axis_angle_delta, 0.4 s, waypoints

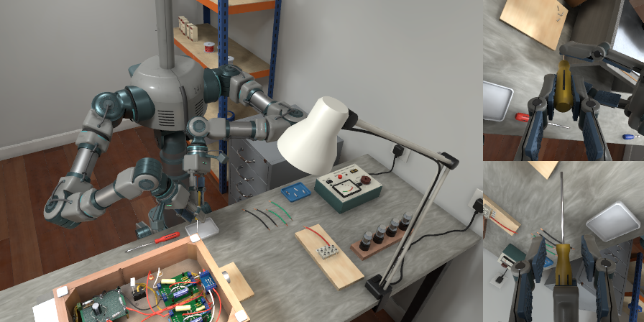R 468 -138 183, 15 49 -86, -75 -51 -42, 40. L 434 -112 211, 61 -36 -70, 22 -78 59, 15. Base. Camera 1165 -449 981, -66 44 -61, 54 84 3

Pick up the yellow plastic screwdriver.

right position: -1.1 -3.1 5.5; rotation: -0.43 -0.90 0.11 0.1
left position: 0.6 0.7 -0.1; rotation: 0.09 0.82 0.56 1.8; gripper: 0.0
